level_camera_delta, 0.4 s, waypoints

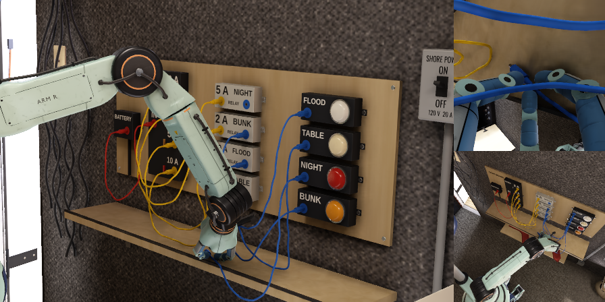R -23 562 1745, -15 67 72, -4 73 -68, 15, tips 0 -15 147, 13 8 147, -13 8 147. Base. Camera 583, 0 18 98, 100 -2 0

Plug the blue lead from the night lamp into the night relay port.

R497502501500500500490t500505500i495497500m504497500 B500500500
